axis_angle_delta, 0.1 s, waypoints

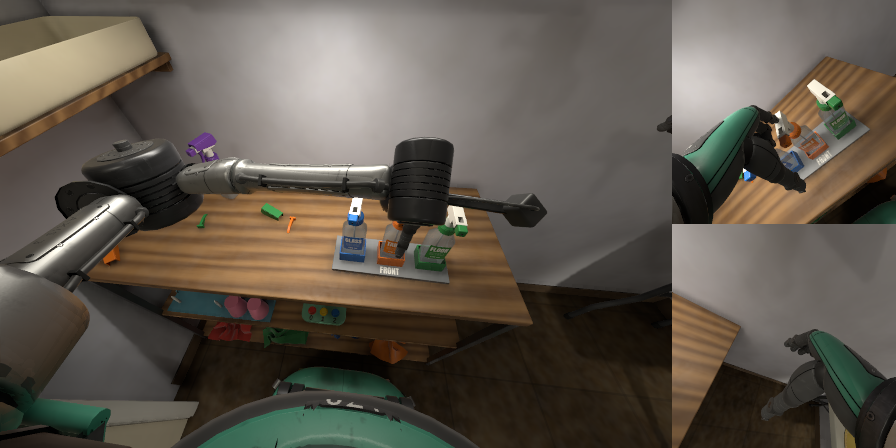R 487 -497 353, 0 0 -100, 99 -17 0, 96, tips 15 -12 123, 21 106 124, 4 106 125, -13 107 122, -28 104 102. L 390 -84 223, 4 -2 -100, -98 18 -4, 70, tips 15 9 124, 13 -110 122, 6 -43 74, -10 -40 66, -21 -39 60. Base. Camera 123 10 547, 62 8 -78, 11 -99 -1

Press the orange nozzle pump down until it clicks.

right position: 0.3 -0.1 -0.2; thumb: 0.0 0.0 0.0
left position: 0.0 0.1 -1.8; rotation: 0.30 0.95 -0.04 2.6; gripper: 5.7; thumb: 0.0 0.0 0.0; index: 0.5 1.6 0.5; middle: 0.0 0.0 0.0; ring: 0.0 0.1 0.0; little: 0.0 0.0 0.0
base: 0.0 0.0 0.0
